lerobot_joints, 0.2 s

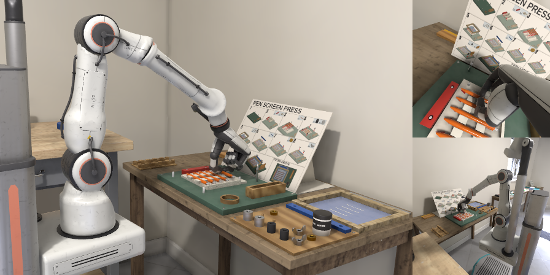R joints 10 0 124 12 34 -21, 562 -11 26, -11 22 -97, 98 -14 -14, 0, tips 25 54 155, 26 78 157, 9 64 89, -14 61 80, -31 59 73. Torso joints 351. Base. Camera -464 -1100 455, 64 74 -20, 76 -65 3
{"j1.pos": 9.8, "j2.pos": -0.4, "j3.pos": 123.8, "j4.pos": 12.2, "j5.pos": 33.6, "j6.pos": -21.3, "grip.pos": 0, "thumb_x.pos": 24.6, "thumb_y.pos": 53.7, "thumb_z.pos": 154.7, "index_x.pos": 26.2, "index_y.pos": 77.9, "index_z.pos": 156.6, "middle_x.pos": 9.2, "middle_y.pos": 64.3, "middle_z.pos": 88.9, "ring_x.pos": -14.1, "ring_y.pos": 61.3, "ring_z.pos": 79.7, "little_x.pos": -31.2, "little_y.pos": 59.0, "little_z.pos": 72.7, "t1.pos": 351.5, "forward.pos": 0.0, "left.pos": 0.0, "turn_left.pos": 0.0}

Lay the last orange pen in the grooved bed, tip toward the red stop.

{"j1.pos": 9.7, "j2.pos": 0.1, "j3.pos": 124.1, "j4.pos": 12.6, "j5.pos": 32.8, "j6.pos": -21.4, "grip.pos": 0, "thumb_x.pos": 25.8, "thumb_y.pos": 60.1, "thumb_z.pos": 151.4, "index_x.pos": 27.3, "index_y.pos": 71.8, "index_z.pos": 153.5, "middle_x.pos": 9.2, "middle_y.pos": 64.4, "middle_z.pos": 89.0, "ring_x.pos": -14.3, "ring_y.pos": 61.7, "ring_z.pos": 79.4, "little_x.pos": -30.6, "little_y.pos": 58.9, "little_z.pos": 72.8, "t1.pos": 351.5, "forward.pos": 0.0, "left.pos": 0.0, "turn_left.pos": 0.0}
